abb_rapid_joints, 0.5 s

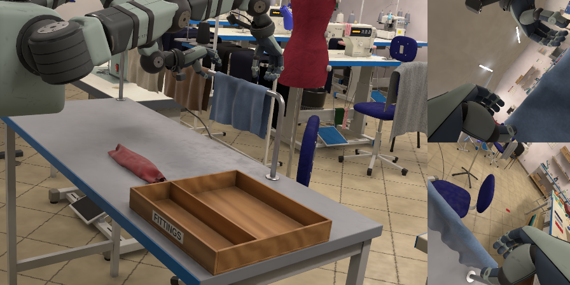R joints 111 -12 21 18 43 -59 -29, 691 -89 1093, -19 1 -98, 98 2 -19, 35, tips 12 15 105, 18 63 105, 4 63 105, -11 64 102. L joints 124 8 33 103 28 67 -5, 660 92 1072, 80 -2 -59, -59 1 -80, 34, tips 12 -16 105, 17 -63 105, 3 -63 105, -11 -64 102. Torso joints 747. Base. Camera -320 -1207 1354, 59 75 -30, 80 -59 9
T_ROB_R: MoveAbsJ [111.0,-12.3,20.7,18.0,42.5,-58.9,-28.8], vmax, fine, tool0;
T_ROB_R: g_MoveTo 35.0;
T_ROB_R: Set_thumb [12.1,15.4,104.5];
T_ROB_R: Set_index [17.7,62.9,105.5];
T_ROB_R: Set_middle [3.7,63.0,105.4];
T_ROB_R: Set_ring [-10.7,63.5,102.3];
T_ROB_L: MoveAbsJ [124.1,7.6,32.7,102.7,28.4,67.3,-4.5], vmax, fine, tool0;
T_ROB_L: g_MoveTo 34.2;
T_ROB_L: Set_thumb [12.3,-16.0,104.6];
T_ROB_L: Set_index [17.3,-62.7,105.5];
T_ROB_L: Set_middle [2.9,-62.8,105.3];
T_ROB_L: Set_ring [-10.6,-63.6,102.2];
Set_torso [747.4];
Set_base [0.0,0.0,0.0];

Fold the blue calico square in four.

T_ROB_R: MoveAbsJ [107.7,-12.2,11.7,15.1,28.5,-64.4,-16.4], vmax, fine, tool0;
T_ROB_R: g_MoveTo 35.3;
T_ROB_R: Set_thumb [12.2,15.2,104.5];
T_ROB_R: Set_index [17.7,63.0,105.4];
T_ROB_R: Set_middle [3.7,63.1,105.4];
T_ROB_R: Set_ring [-10.7,63.6,102.3];
T_ROB_L: MoveAbsJ [122.9,5.3,29.7,99.3,25.0,67.0,-4.7], vmax, fine, tool0;
T_ROB_L: Set_thumb [12.5,-16.0,104.6];
T_ROB_L: Set_index [17.3,-62.8,105.4];
T_ROB_L: Set_middle [2.9,-62.9,105.3];
T_ROB_L: Set_ring [-10.5,-63.8,102.2];
Set_base [-0.1,0.0,0.0];
